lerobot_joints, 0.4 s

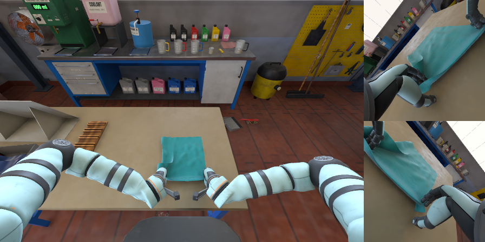R joints 47 42 -94 121 36 -99 135, 320 -110 865, 0 0 -100, 100 0 0, 38, tips 12 14 104, 18 65 105, 4 65 105. L joints 58 35 -103 118 41 -100 146, 322 81 865, 0 0 -100, -100 0 0, 35, tips 12 -16 104, 18 -63 106, 3 -63 105. Torso joints 372. Base. Head 0 45. Camera 85 0 1505, 69 0 -72, 0 -100 0
{"right_j1.pos": 47.4, "right_j2.pos": 42.2, "right_j3.pos": -94.0, "right_j4.pos": 121.0, "right_j5.pos": 35.6, "right_j6.pos": -98.7, "right_j7.pos": 135.5, "right_grip.pos": 47, "right_thumb_x.pos": 12.3, "right_thumb_y.pos": 14.4, "right_thumb_z.pos": 104.4, "right_index_x.pos": 17.9, "right_index_y.pos": 64.8, "right_index_z.pos": 105.1, "right_middle_x.pos": 3.5, "right_middle_y.pos": 64.6, "right_middle_z.pos": 105.3, "left_j1.pos": 57.8, "left_j2.pos": 35.4, "left_j3.pos": -103.2, "left_j4.pos": 118.1, "left_j5.pos": 41.1, "left_j6.pos": -100.1, "left_j7.pos": 146.5, "left_grip.pos": 43, "left_thumb_x.pos": 12.2, "left_thumb_y.pos": -15.8, "left_thumb_z.pos": 104.4, "left_index_x.pos": 17.5, "left_index_y.pos": -63.1, "left_index_z.pos": 105.6, "left_middle_x.pos": 3.3, "left_middle_y.pos": -63.4, "left_middle_z.pos": 105.4, "t1.pos": 372.2, "forward.pos": 0.0, "left.pos": 0.0, "turn_left.pos": 0.0, "pan.pos": 0.1, "tilt.pos": 45.0}

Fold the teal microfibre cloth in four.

{"right_j1.pos": 47.3, "right_j2.pos": 42.2, "right_j3.pos": -93.9, "right_j4.pos": 121.2, "right_j5.pos": 35.7, "right_j6.pos": -99.0, "right_j7.pos": 135.5, "right_grip.pos": 57, "right_thumb_x.pos": 13.2, "right_thumb_y.pos": 9.9, "right_thumb_z.pos": 104.3, "right_index_x.pos": 17.9, "right_index_y.pos": 68.3, "right_index_z.pos": 105.1, "right_middle_x.pos": 3.6, "right_middle_y.pos": 68.2, "right_middle_z.pos": 105.3, "left_j1.pos": 57.7, "left_j2.pos": 35.5, "left_j3.pos": -103.3, "left_j4.pos": 118.2, "left_j5.pos": 41.0, "left_j6.pos": -100.3, "left_j7.pos": 146.5, "left_grip.pos": 52, "left_thumb_x.pos": 12.3, "left_thumb_y.pos": -11.9, "left_thumb_z.pos": 104.4, "left_index_x.pos": 17.5, "left_index_y.pos": -67.1, "left_index_z.pos": 105.5, "left_middle_x.pos": 3.3, "left_middle_y.pos": -67.0, "left_middle_z.pos": 105.4, "t1.pos": 372.2, "forward.pos": 0.0, "left.pos": 0.0, "turn_left.pos": 0.0, "pan.pos": 0.1, "tilt.pos": 45.0}
